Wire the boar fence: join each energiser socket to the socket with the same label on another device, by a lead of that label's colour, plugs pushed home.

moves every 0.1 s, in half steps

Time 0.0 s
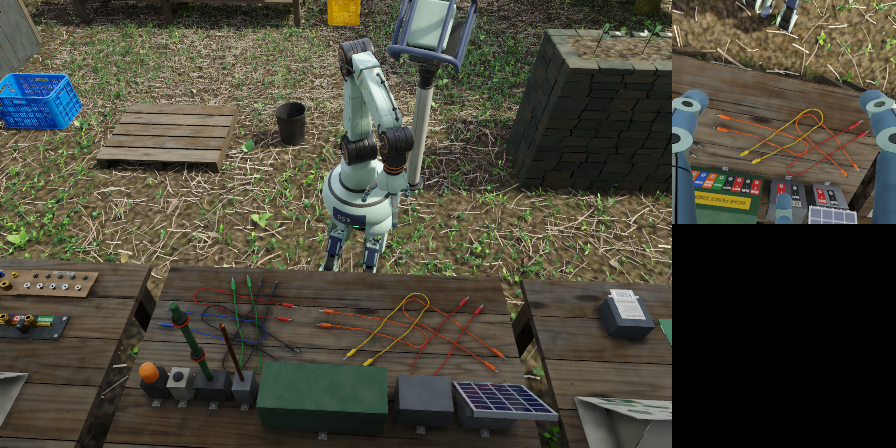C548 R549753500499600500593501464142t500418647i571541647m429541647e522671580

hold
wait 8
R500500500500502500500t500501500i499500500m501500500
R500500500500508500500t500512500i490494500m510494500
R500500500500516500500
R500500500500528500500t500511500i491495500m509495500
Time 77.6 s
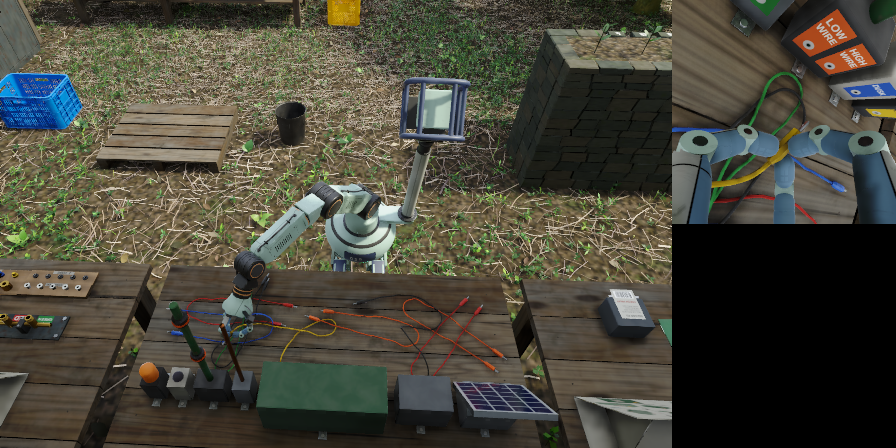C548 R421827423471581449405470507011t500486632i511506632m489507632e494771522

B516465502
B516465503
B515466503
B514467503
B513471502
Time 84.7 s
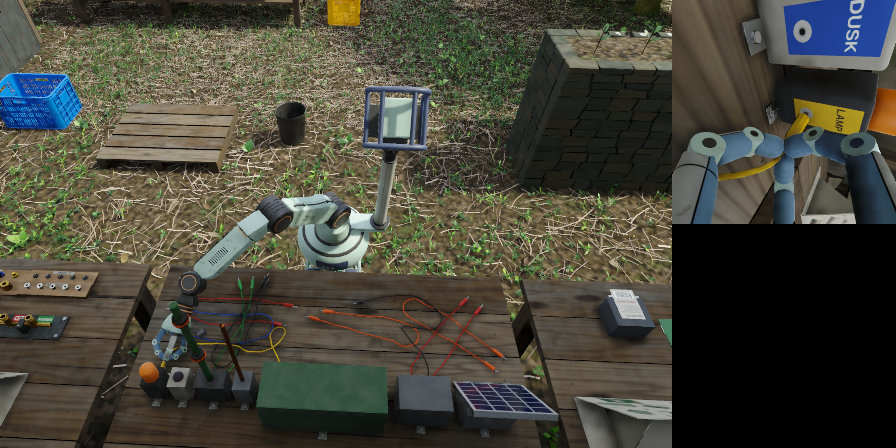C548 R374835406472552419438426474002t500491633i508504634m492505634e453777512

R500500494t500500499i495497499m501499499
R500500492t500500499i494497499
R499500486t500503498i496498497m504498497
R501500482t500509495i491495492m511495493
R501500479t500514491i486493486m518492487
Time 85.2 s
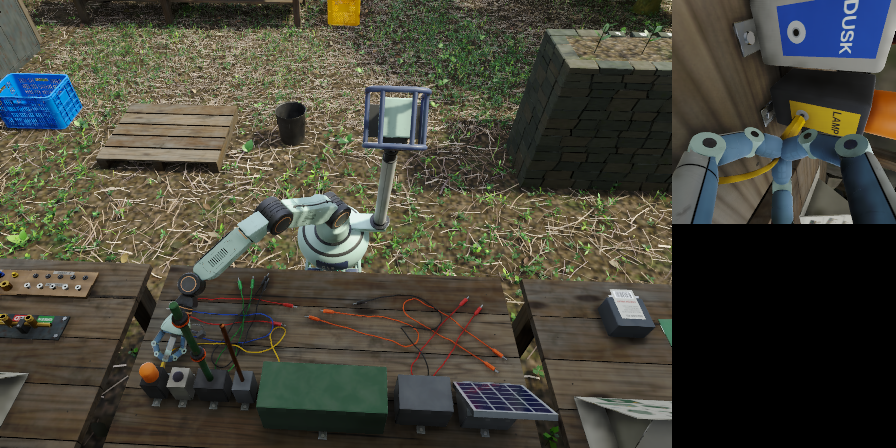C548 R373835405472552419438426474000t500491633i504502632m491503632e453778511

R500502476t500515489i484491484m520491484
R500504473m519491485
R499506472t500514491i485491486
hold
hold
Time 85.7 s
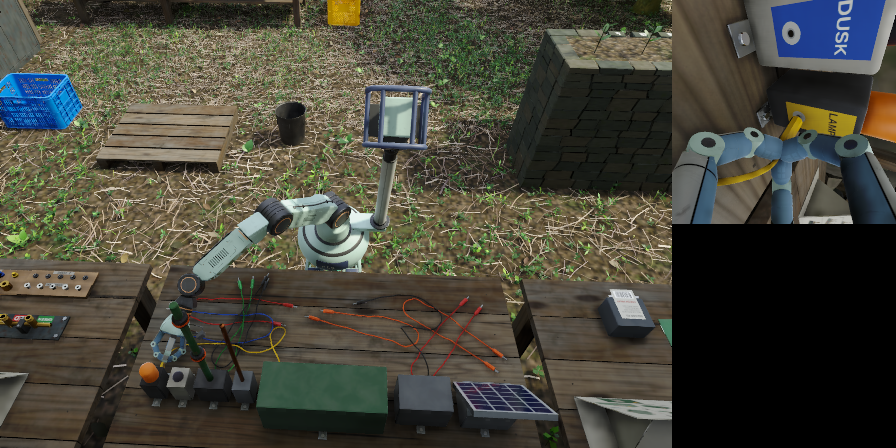C548 R373834404472552419438426474000t500492631i503502631m492502631e453779511

R502506472
R503506470
R503508467
R500504467
hold
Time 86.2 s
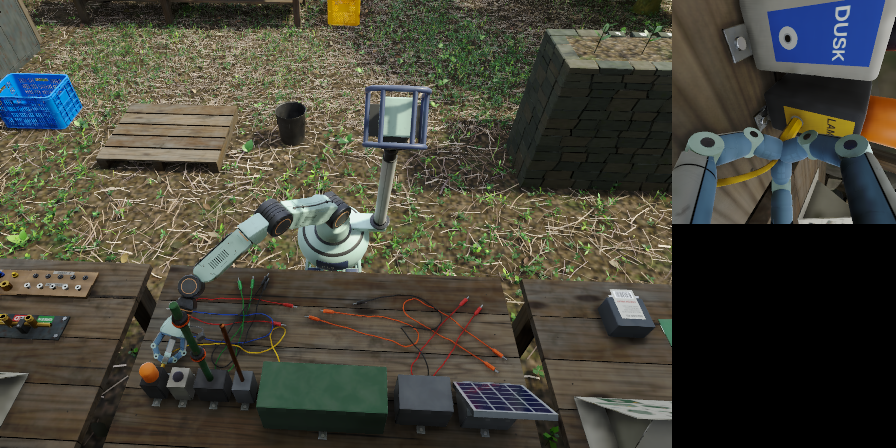C548 R374834403472552420438426474000t500491630i503501630m492502631e453780510

Rm519492487
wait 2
R501506479t500513494i488493489m517493489
R502506486t500505497i496498495m508498495
R502506491t500496501i507504501m498504501
R503504494t500493502i510506502m495506502
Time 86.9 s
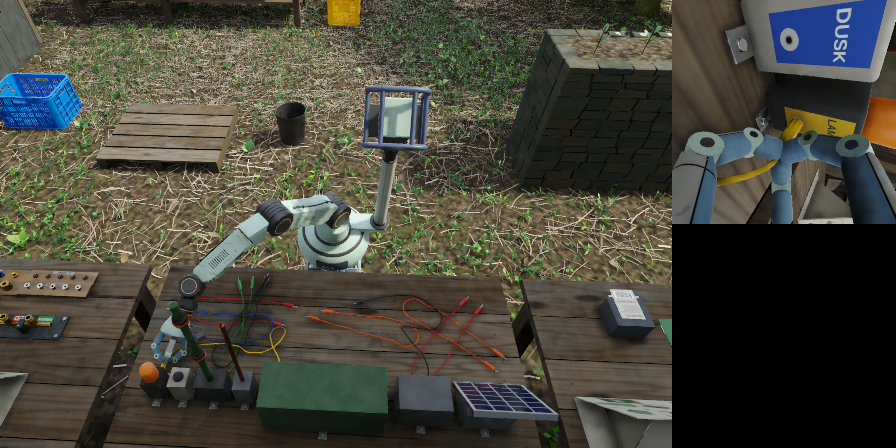C548 R374835403472552419438426474000t500491630i503502630m491502630e453779510

R506496497t500490503i515508503m492508503
R507490501t500491502i509505502m493509503
R507486510504500496500t500492501i508505501m492506501
R508480518505502491500t500496500m496503500
R508478521509502487500i503502500m498501500
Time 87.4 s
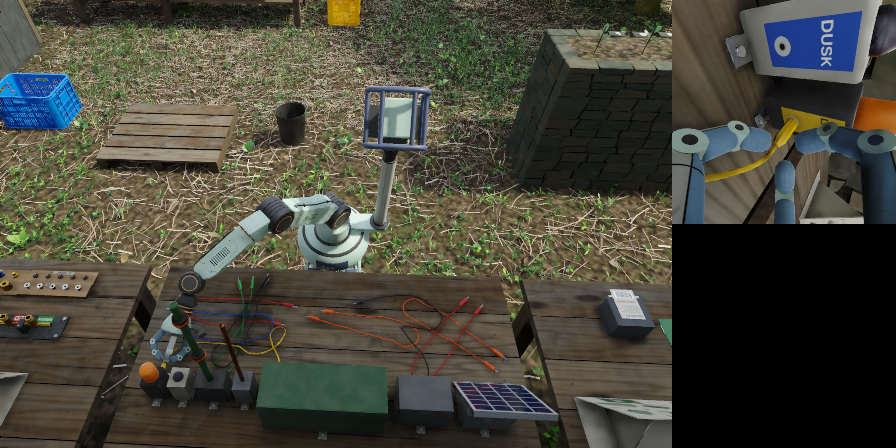C548 R376832404473554420437428472025t500479633i517510633m482511633e454776512

R507480522515502481500
R502476527522504474500m500499500
R500474533526506469500
R496476534526506469500
R494478533523506469500
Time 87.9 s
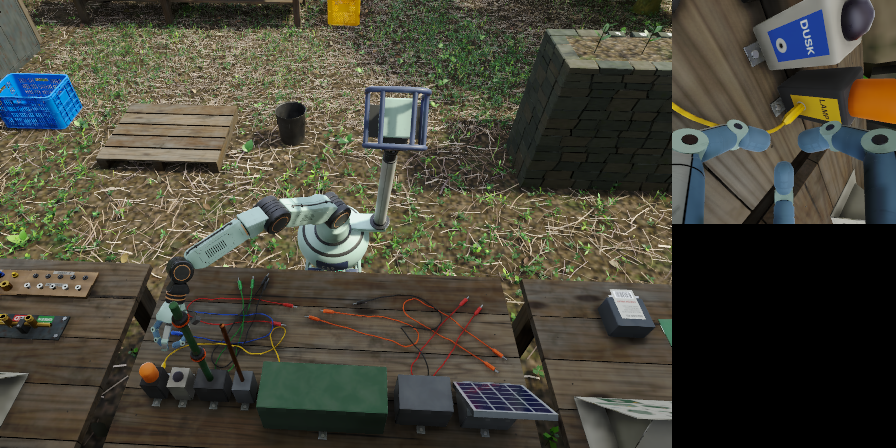C548 R376825413485574434421452463028t500478633i519511633m481511633e450779513

R495482528519506474500
R499486521515504481500
R501490514511502488500e450594492
R502496510505500494500e454590493
R502500507e472554498
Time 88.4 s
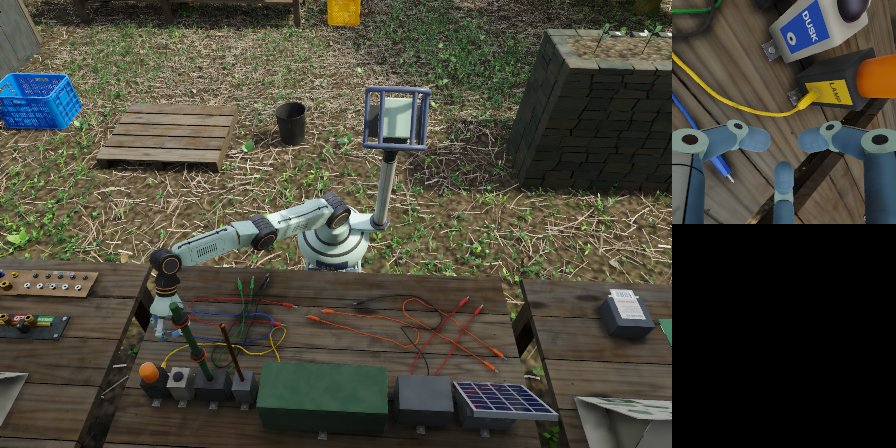C548 R376822419495584445413469461028t500478633i519511633m481511633e437800510

R503500506500500497500
hold
R501500499
hold
hold
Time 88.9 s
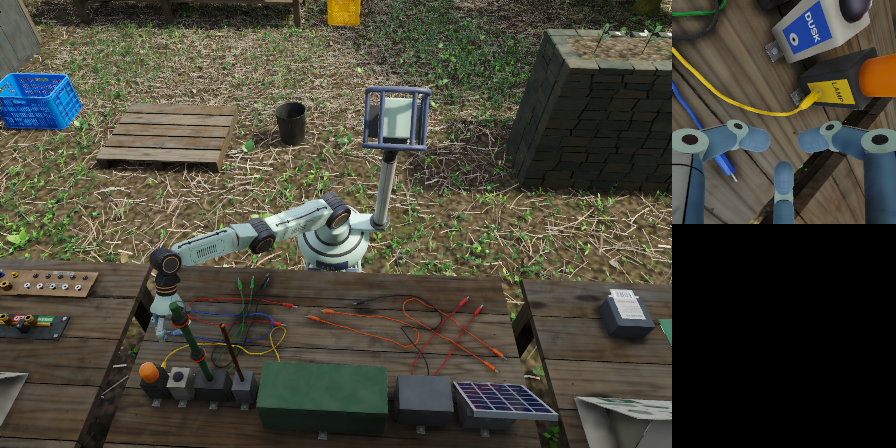C548 R376822419495584445413470461028t500478633i519511633m481511633e436803510

hold
B500502500
B500507500
B500512500
B500517500
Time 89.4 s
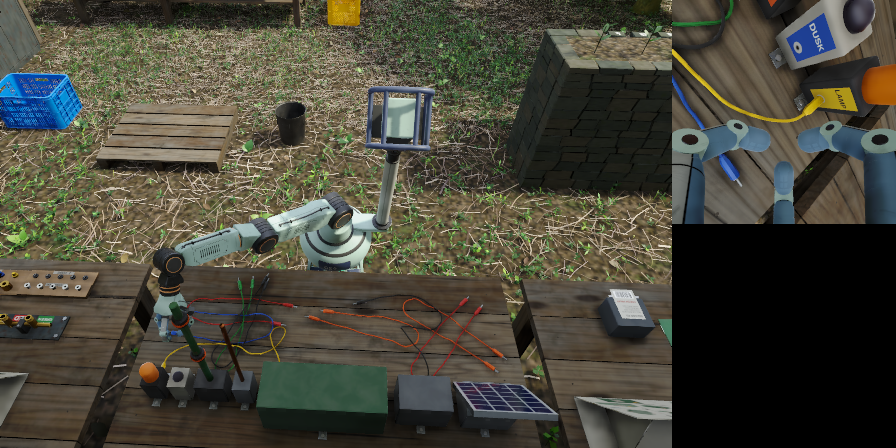C548 R380822419496584445413470461028t500478633i519511633m481511633e438802510

B500521500
B500526500
B500529500
B500532500
B500534501
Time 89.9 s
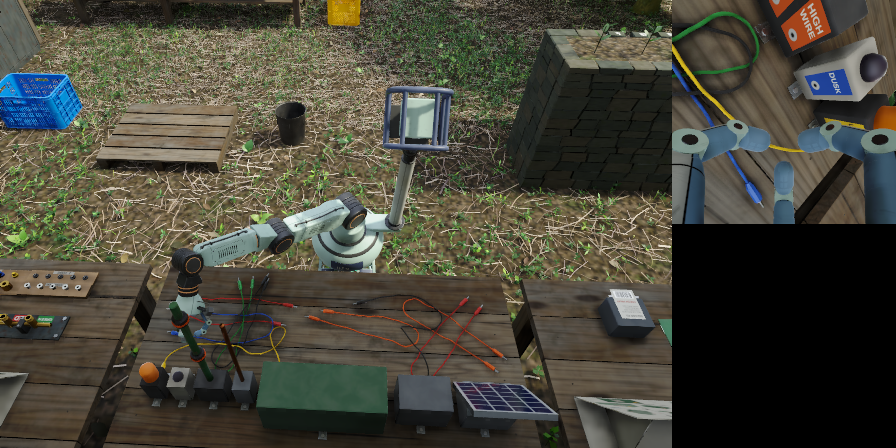C548 R395822419496584445413470461028t500478633i519511633m481511633e453802510

B500535501
B500537500
B499537500
B499536500
B500535500
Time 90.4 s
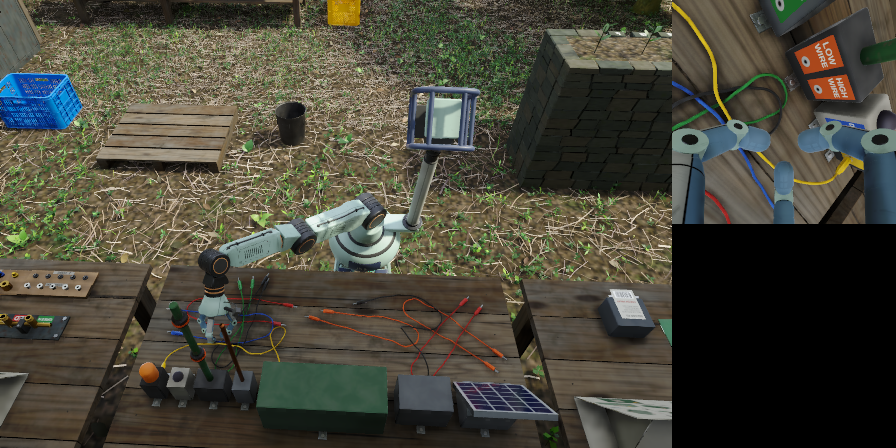C548 R415822418496584445413470461028t500478633i519511633m481511633e473802509

B500533500
B500531500
B500528500
B500524500
B500520501
